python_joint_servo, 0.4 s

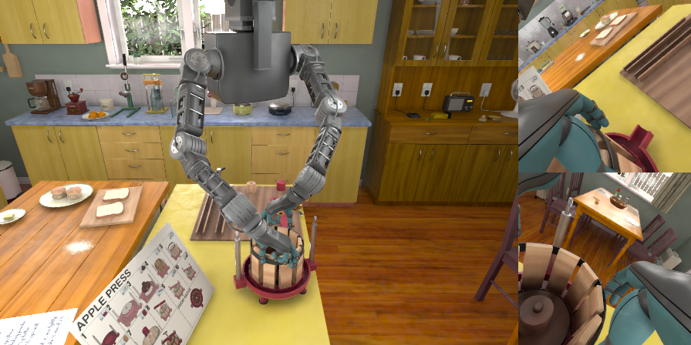R joints 32 22 -25 59 64 -63 -56, 608 -223 1028, -6 5 -100, 58 82 1, 70, tips 15 4 124, 24 89 125, 6 89 125, -10 40 66. L joints 59 -6 -92 42 107 -62 -89, 460 -135 1033, 2 0 -100, 58 82 1, 69, tips 18 -5 125, 23 -88 126, 9 -91 126, -10 -41 61. Torso joints 738. Base. Camera 1245 -629 1692, -79 43 -44, 47 88 0
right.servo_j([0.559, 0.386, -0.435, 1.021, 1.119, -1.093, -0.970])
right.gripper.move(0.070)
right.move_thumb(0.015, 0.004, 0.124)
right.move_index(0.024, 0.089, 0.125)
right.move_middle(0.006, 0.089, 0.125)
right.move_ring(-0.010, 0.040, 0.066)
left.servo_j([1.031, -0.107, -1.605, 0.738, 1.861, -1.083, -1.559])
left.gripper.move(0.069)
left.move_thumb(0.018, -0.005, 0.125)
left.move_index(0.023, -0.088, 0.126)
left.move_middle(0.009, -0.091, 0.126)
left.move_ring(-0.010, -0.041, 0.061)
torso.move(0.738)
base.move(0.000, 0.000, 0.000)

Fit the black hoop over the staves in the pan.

right.servo_j([0.561, 0.382, -0.436, 1.011, 1.123, -1.094, -0.975])
right.gripper.move(0.062)
right.move_thumb(0.021, 0.009, 0.125)
right.move_index(0.025, 0.084, 0.126)
left.servo_j([1.032, -0.104, -1.605, 0.741, 1.857, -1.073, -1.552])
left.gripper.move(0.053)
left.move_thumb(0.016, -0.014, 0.125)
left.move_index(0.023, -0.084, 0.126)
left.move_middle(0.006, -0.084, 0.125)
left.move_ring(-0.010, -0.043, 0.057)
